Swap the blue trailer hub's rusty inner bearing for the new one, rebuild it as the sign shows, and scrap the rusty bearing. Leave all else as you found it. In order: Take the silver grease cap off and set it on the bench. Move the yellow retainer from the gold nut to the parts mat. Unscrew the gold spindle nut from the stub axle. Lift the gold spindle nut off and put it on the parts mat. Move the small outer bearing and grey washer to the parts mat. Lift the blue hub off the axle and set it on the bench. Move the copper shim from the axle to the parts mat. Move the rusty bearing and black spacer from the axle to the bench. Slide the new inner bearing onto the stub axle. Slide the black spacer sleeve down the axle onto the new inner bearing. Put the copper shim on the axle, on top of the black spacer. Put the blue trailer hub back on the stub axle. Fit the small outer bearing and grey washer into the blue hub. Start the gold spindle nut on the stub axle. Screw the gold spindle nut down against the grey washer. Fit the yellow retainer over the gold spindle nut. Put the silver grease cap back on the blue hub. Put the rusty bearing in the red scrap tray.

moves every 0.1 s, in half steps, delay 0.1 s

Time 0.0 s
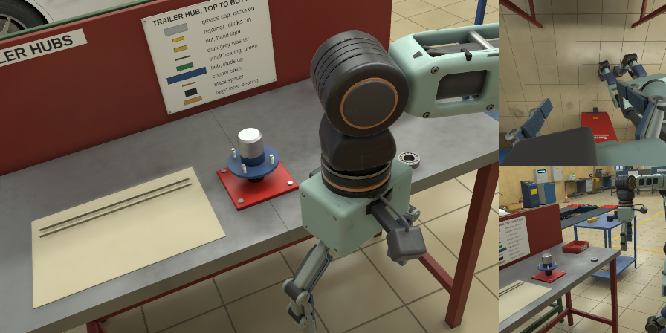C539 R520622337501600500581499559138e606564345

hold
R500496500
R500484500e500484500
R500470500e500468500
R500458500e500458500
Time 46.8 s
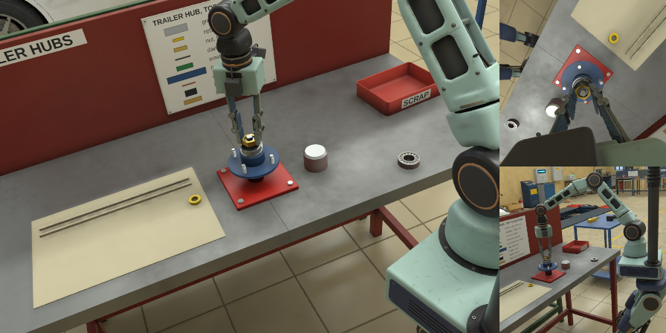C539 R484658475501600499402501519031e553553433

R503492501501400502500
R503492501501438502500
R503492501501478502500
hold
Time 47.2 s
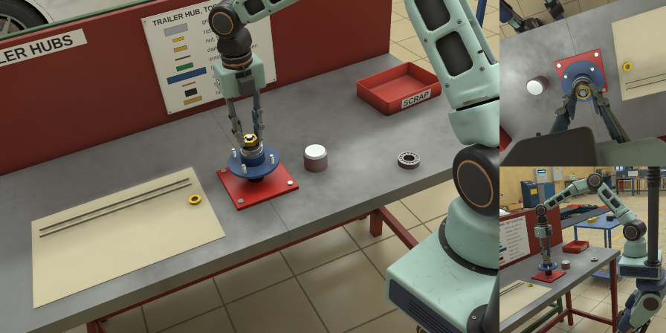C539 R484658475501600500407501463031e556555438

hold
R503492501501502502517
hold
hold
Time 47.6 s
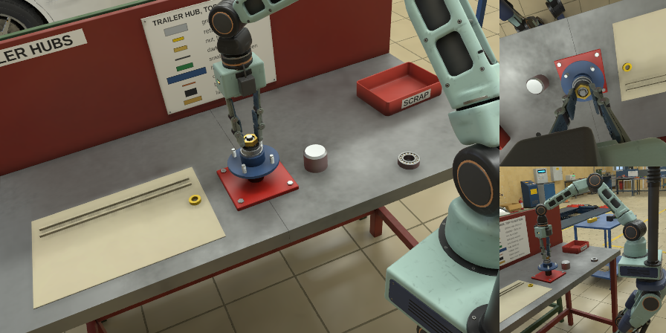C539 R484657476500600500407500462035e556555438

hold
R497502499500508500500
R499502498500546500500
R499502498500588500500
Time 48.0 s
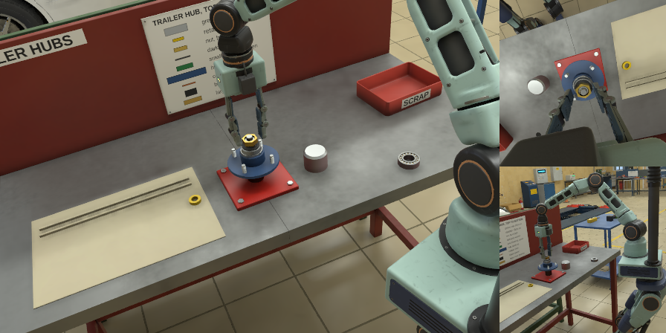C539 R484657476500600500405500469048e557555438

R500500500500608500500
R500500500498612501500
R500502500498612501500
R500502500500612500500
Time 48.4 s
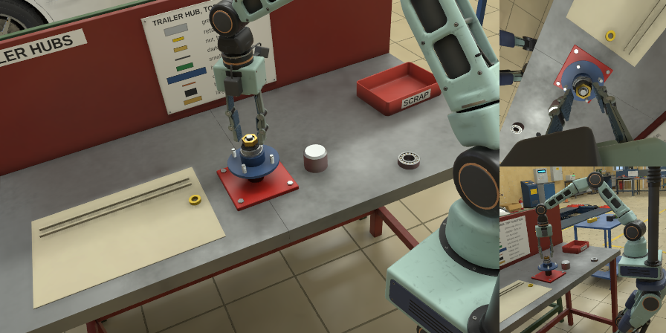C539 R484657475500600500411500546048e553553433

R500500500500612500500
R500500500500612500500
R500500500498610501500
R498500501498612501500
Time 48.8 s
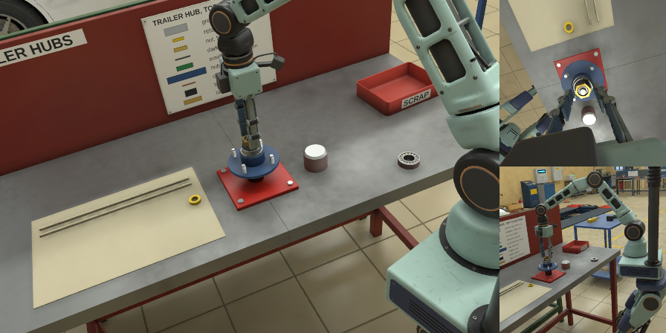C539 R484657475500600500475500597048e549551428

R500500500500612500500
R500502500500610500500
R500502500498610501500
R500502500498610501500
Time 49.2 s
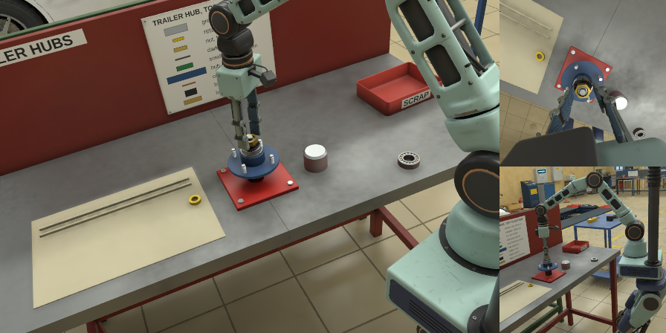C539 R484658475500600500555500584048e546551424

R500502500500612500500
R499500498500610500500
R500500500498612501500
R500502500498612501500
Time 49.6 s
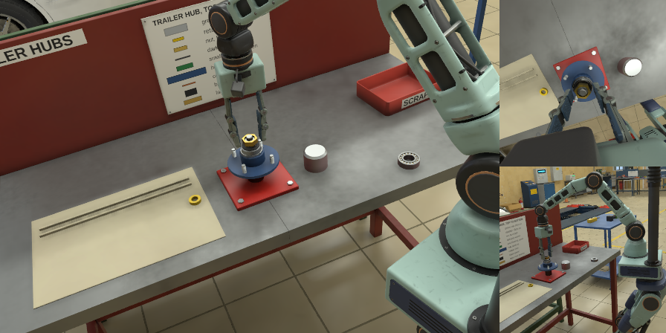C539 R484658475500600500599500515048e542550420

R500502500500610500500
R500502500500602500500
R500500500500566500500
hold
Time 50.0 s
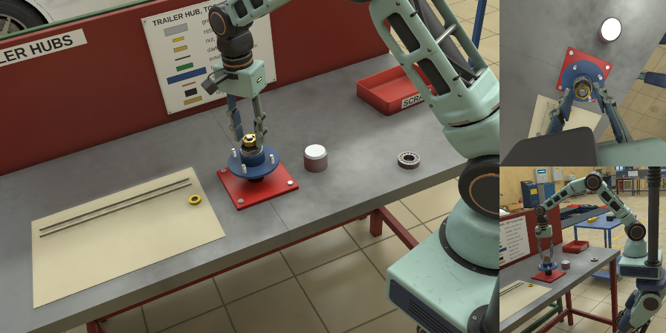C539 R484658476500600500581500442048e538551416

hold
hold
R500500500500500500460
R500500500500500500460
R500500500500500500460
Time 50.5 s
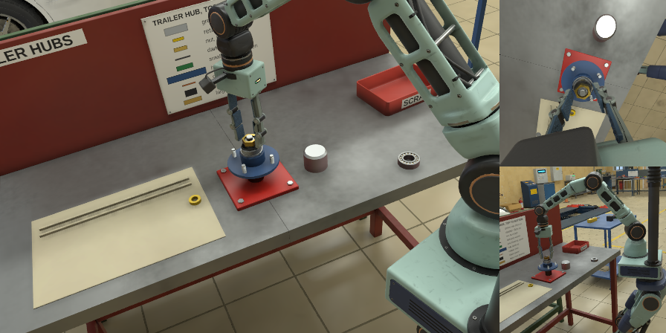C539 R484658476500600500579500438047e538551416

R500500500500500500462
hold
hold
hold
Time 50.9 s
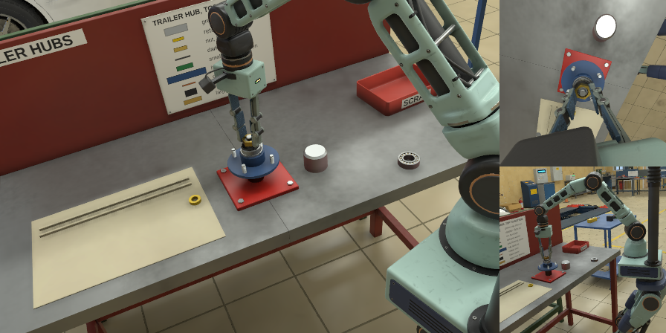C539 R484658476500600500579500438031e537551416

hold
R502500499500476500500
R502500499500434500500
R502500499500406500500
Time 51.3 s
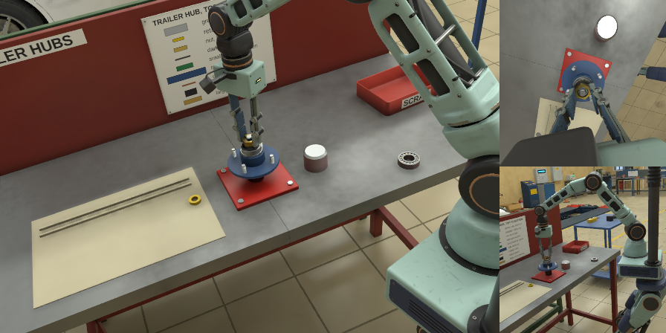C539 R484658476500600500583500444031e538551416

R502498499500394500500
R502498499500394500500
R502498499502396499500
R502498499502396499500
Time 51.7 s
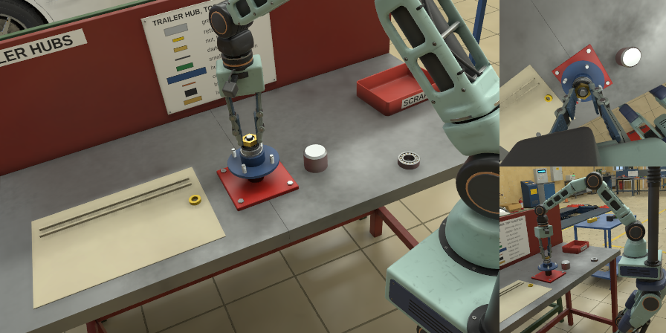C539 R484658476500600500599500516031e541551420

R502496499502394499500
R502496499502394499500
R502496499502394499500
R502496499502396499500
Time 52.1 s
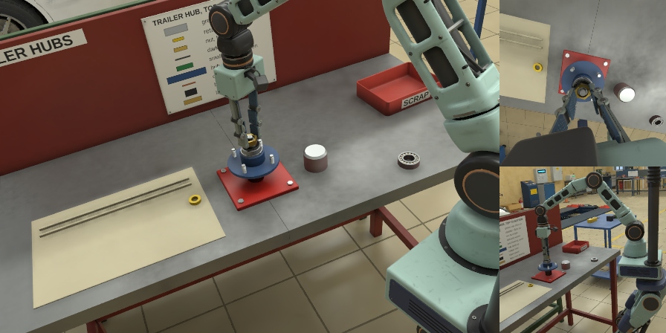C539 R484658476500600500558500581031e545551424

R502496499502394499500
R502494499502394499500
R502494499503394501500
R502494499503394501500
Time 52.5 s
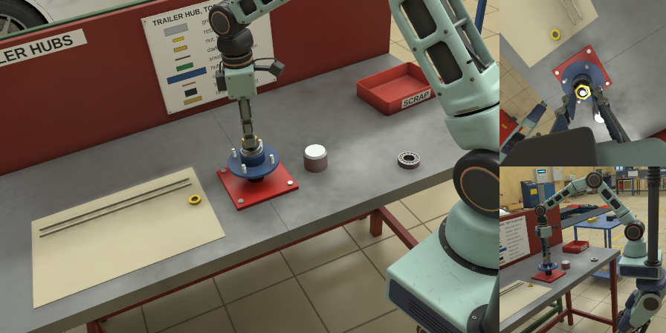C539 R484658476500600499483501599031e548551428

R502494499503396501500
R502494499503396501500
R502492499503394501500
R502492499503394501500
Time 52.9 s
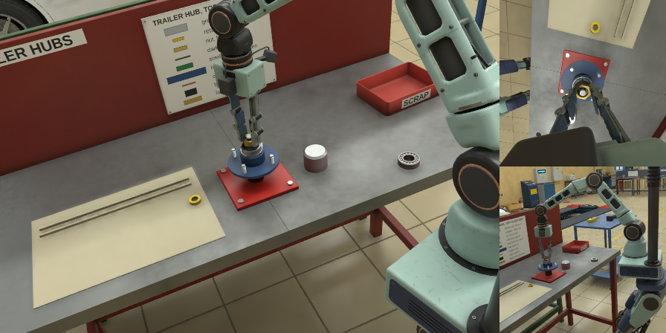C539 R484658476500600499418501558031e552553432

R502492499503394501500
R502492499503394501500
R502492499503396501500
R502492499501416502500
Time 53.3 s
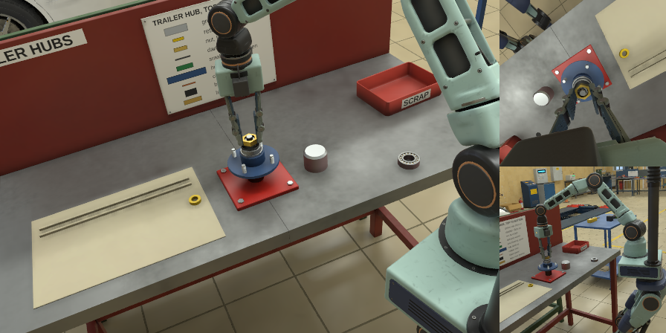C539 R484658476501600499402501482031e555555437

R502492499501458502500
R502498499
hold
hold
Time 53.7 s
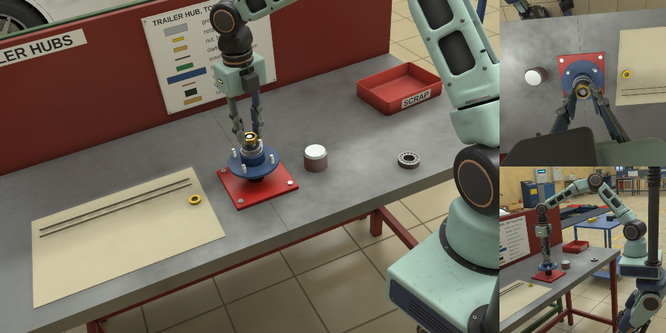C539 R484657476500600500416500446031e557555438

R502490499
R502480499
R502476499
R500478500500506500500
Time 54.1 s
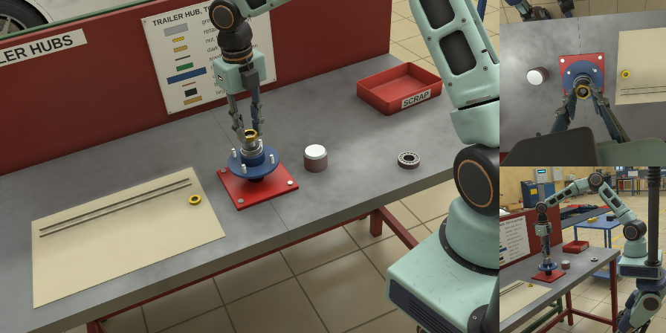C539 R484654475500600500415500447031e558554438

R498486501500538500500
R498496501500572500500
R498500501500586500500
R500500500500588500500
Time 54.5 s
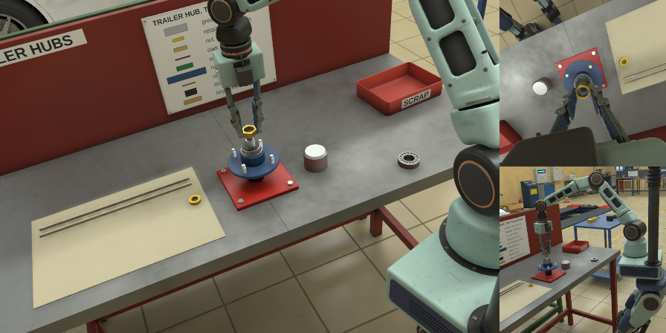C539 R484652475500600500402500480031e557553435

R499498498500588500500
R499500498498588501500
R500500500500588500500
R500500500500584500500
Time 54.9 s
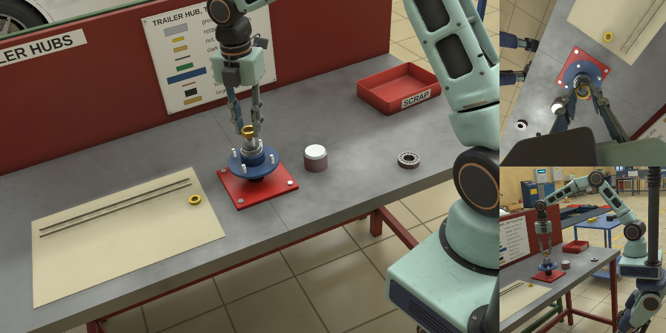C539 R484652475500600500411500545031e554551431

R492494488500566500500
R482490476500548500500
R465484455500538500500
R451482435500536500500
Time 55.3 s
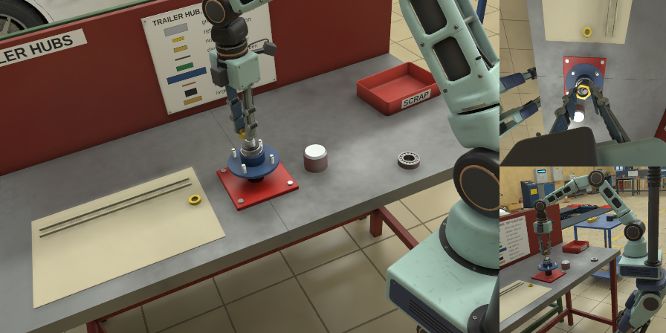C539 R482650472500600500440500580031e551550427

R441488420500536500500
R437498415498538501500
R436514418498538501500
R440532422498536501500
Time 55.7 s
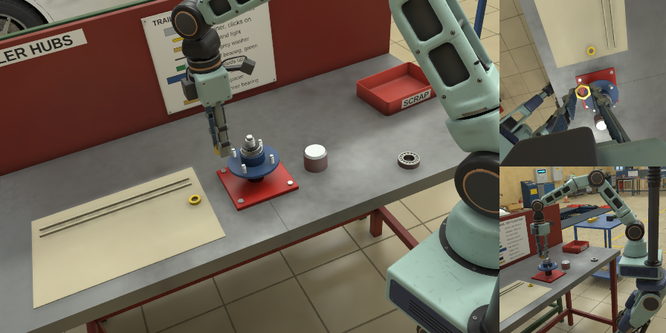C539 R468649455500600500465500594031e545549421

R447554432498536501500
R456572441500536500500
R466588457500538500500
R476596469501538502500
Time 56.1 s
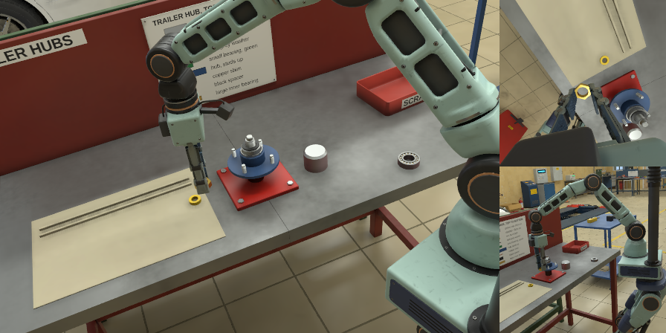C539 R458662441501600500491500600031e534554417

R488600484499536503500
R495594494499534503500
R499574498501522502500
R499550498
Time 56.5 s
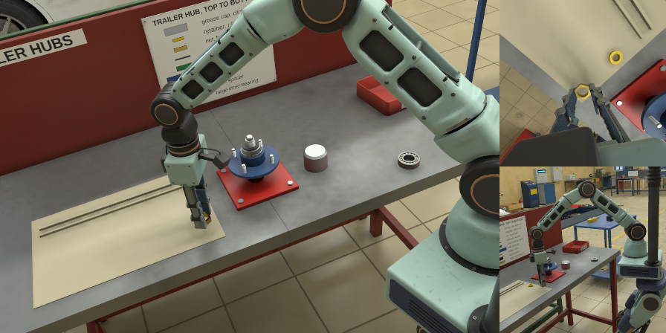C539 R455683438500600500518500598031e525561417

R500528500500500500500
R501514502
hold
hold
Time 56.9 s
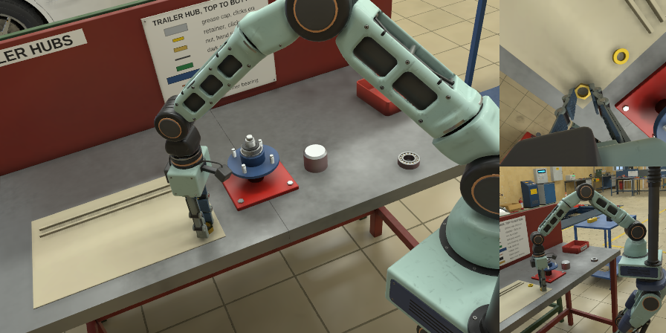C539 R455688437500600500519500598031e522564418

R501504502500500500519
R501502502
hold
hold
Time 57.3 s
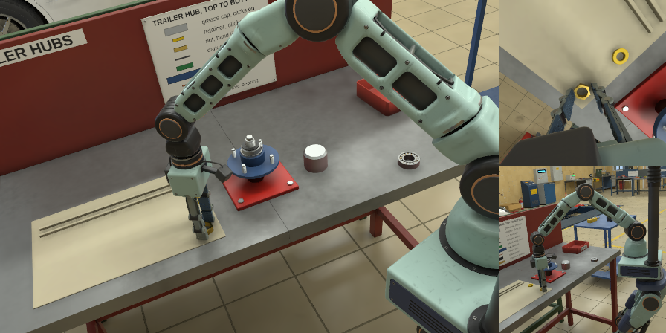C539 R455688437500600500519500598049e522564418

hold
R500488500
R500472500500502500516
R505450506500516500500
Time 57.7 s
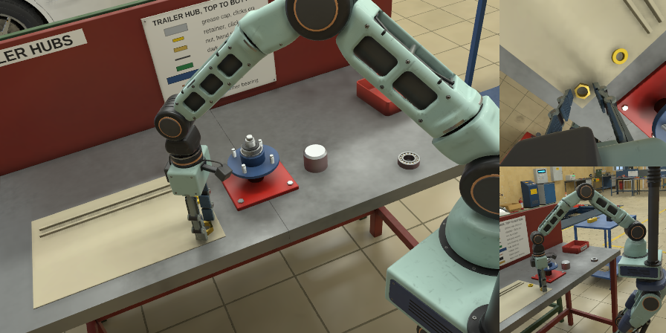C539 R455686437500600500519500598050e522564418

R512432516500530500500
R521422530500538500500
R530422539500538500500
R537424549500538500500
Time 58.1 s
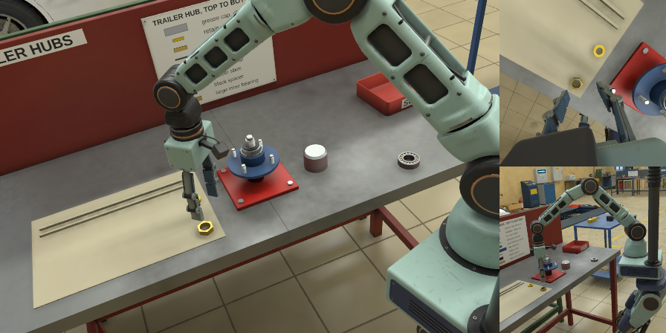C539 R459672442500600501540500592066e528557415

R541428551497538499500
R541436553497536499500
R542438560500536500500
R546442562502538499500
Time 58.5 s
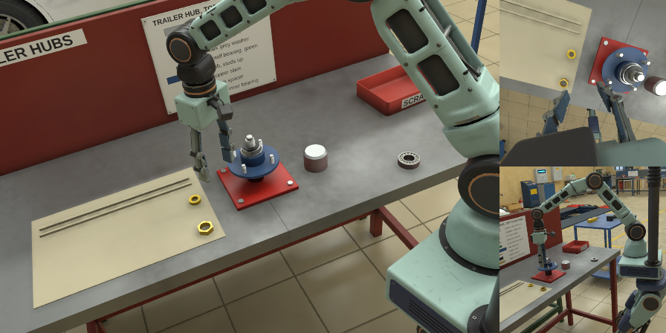C539 R467656453500600500564500577066e537551415

R548446563499538498500
R551458569499538498500
R550474567500536500500
R543500557500538500500
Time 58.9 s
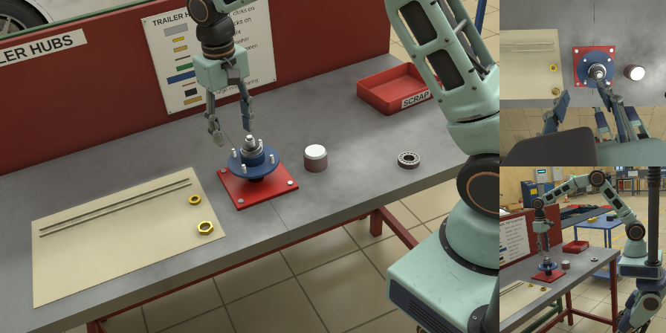C539 R478646468500600500584500555066e543548416

R532526542500536500500
R517558525502522499500
R508572512502506499500
R502566504
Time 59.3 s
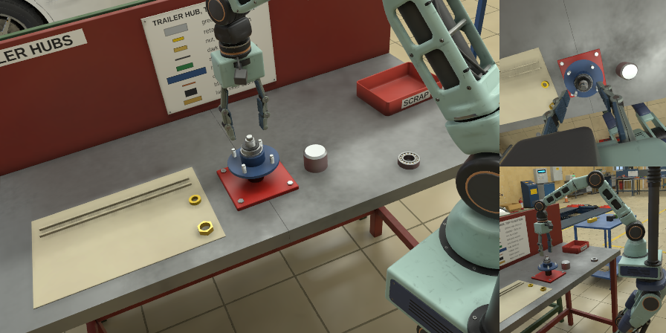C539 R484653475500600500593500537066e544549419

R501546502
R500524500
R499510498500500500500
hold
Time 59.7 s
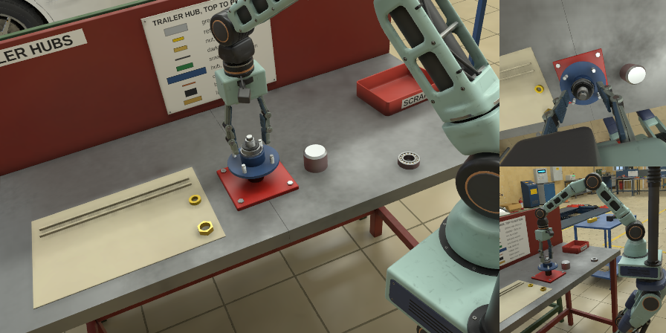C539 R484662476500600500593500537066e541552422

hold
R500500500500500500460
R500500500500500500460
R500500500500500500460
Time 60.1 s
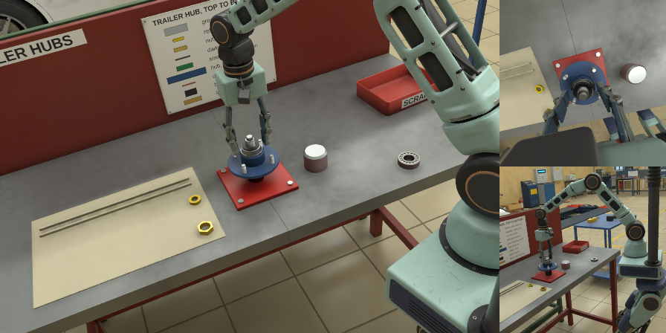C539 R484662475500600500593500537060e541552422

R500498500500500500460
R500498500500500500490
R500500500500500500490
R500500500500500500490
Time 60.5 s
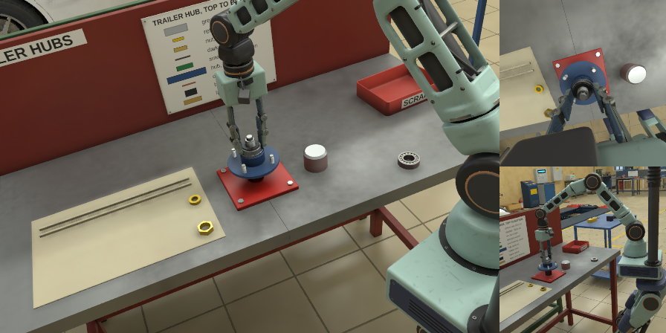C539 R484662475500600500593500537046e541552422

hold
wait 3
R500488500
R500474500
R500448500
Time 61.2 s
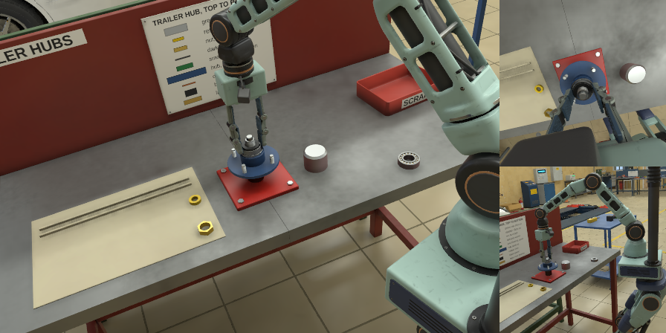C539 R484661475500600500593500537046e541552422

R497428499
R491424491
R479424479
R460458459
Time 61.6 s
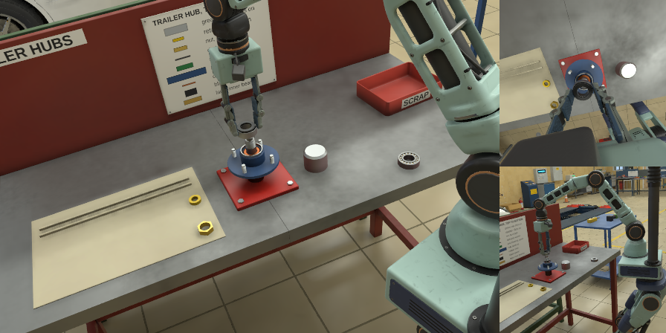C539 R483647474500600500593500537046e544549418

R441496442
R433524435
R433534435
R435542436
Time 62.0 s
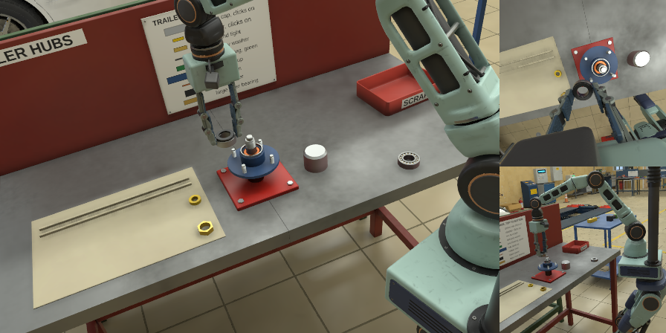C539 R470646462501600500593499537046e540549415

R436546438
R438550441
R441554442
R442556444
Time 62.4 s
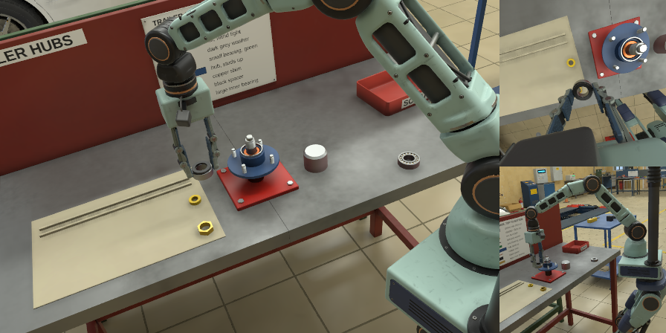C539 R457657449501600500593499537046e530554412

R442558444
R445560447
R446562448
R452564452
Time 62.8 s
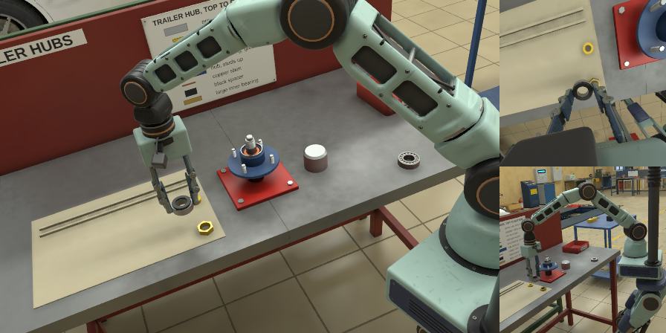C539 R444670437501600500593499537046e520563409

R458566458
R474558475
R488544490
R499524498
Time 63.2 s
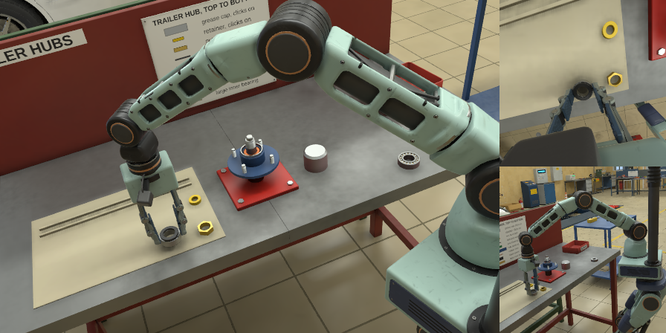C539 R436684430501600501593499537046e511572407

R502512499
hold
hold
R502504499500500500520
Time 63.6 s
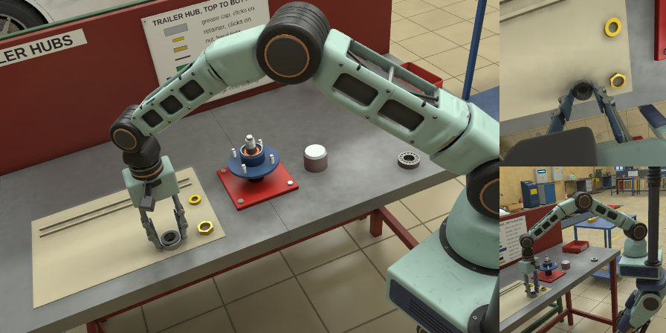C539 R436686430500600500593500537046e510573407

hold
hold
hold
hold
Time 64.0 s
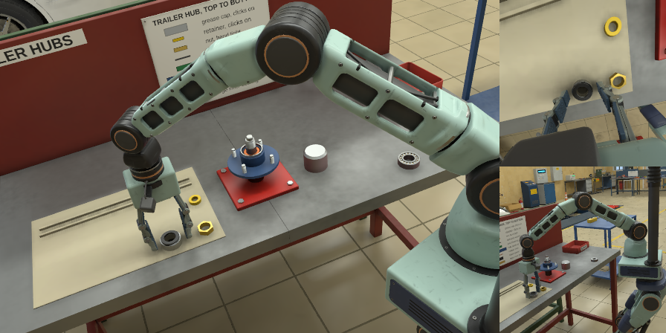C539 R437686430500600500593500537066e510573407

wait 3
R500488500
R502470504500500500512
R511446513
R523428524
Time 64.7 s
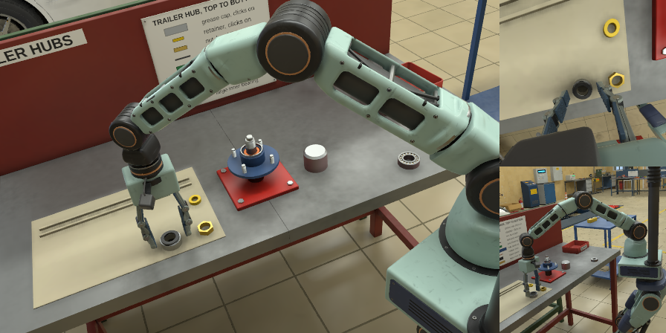C539 R437683430500600500593500537066e511572407

R541424538
R553430550
R560436560
R564442562
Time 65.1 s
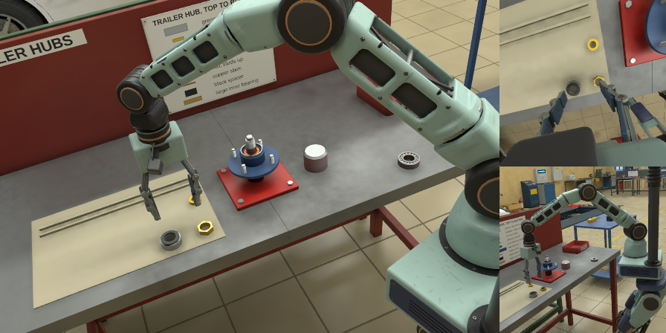C539 R445668437500600501593500537078e520562409

R566446563
R567450565
R566454568
R569458569
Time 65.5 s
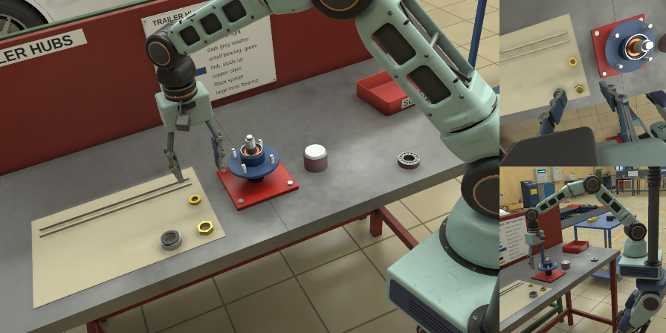C539 R459656451499600500593501537078e531554412

R571462568
R571468568
R568482567
R562500563
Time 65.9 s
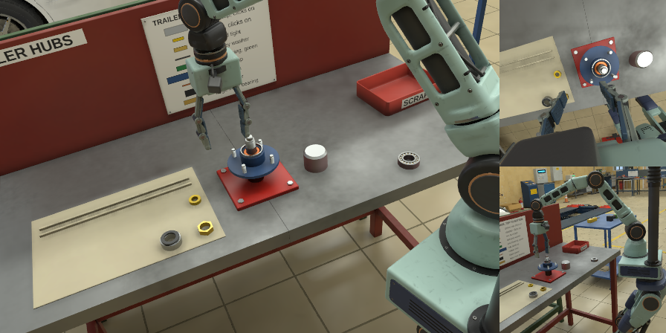C539 R474647466499600500593501537078e541549415

R542528542
R519554522
R505578506
R501590502
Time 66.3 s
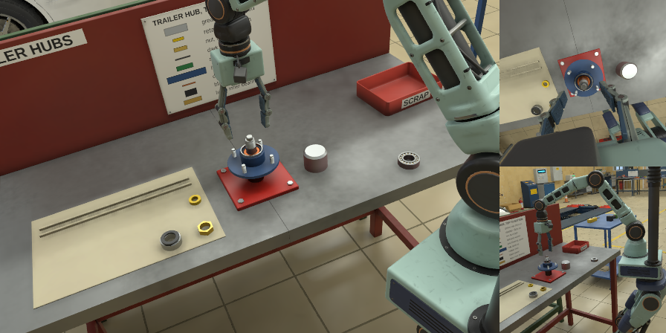C539 R484652475499600500593501537078e543549420

R500574500
R500552500
R500528500
R500512500
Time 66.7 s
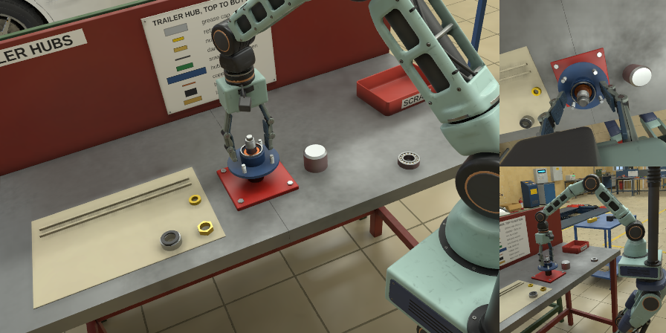C539 R484668476500600500593500537078e539554423

hold
hold
R500500500500500500460
R500500500500500500460
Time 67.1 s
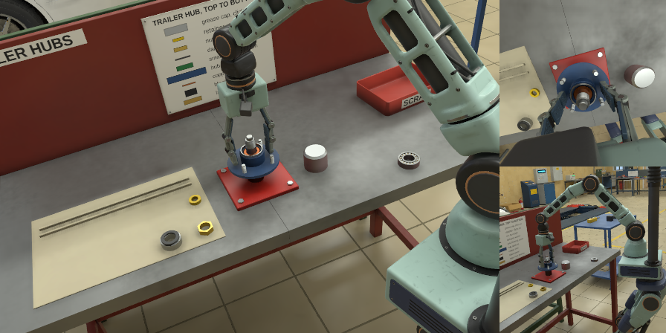C539 R484670476500600500593500537078e539554424

R500500500500500500460
R500500500500500500460
R498500501500500500460
R498500501500500500490
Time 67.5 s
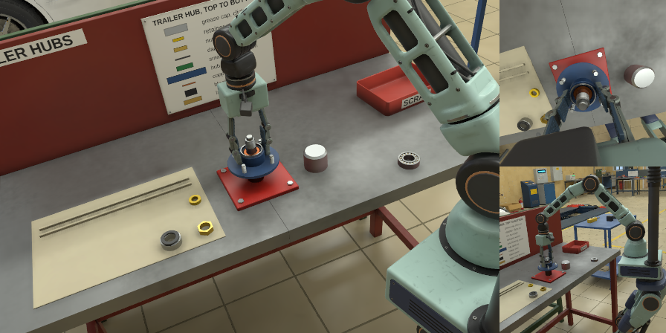C539 R484670476500600500593500537058e539554424

R498500501500500500490
R500500500500500500490
hold
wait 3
R500484500
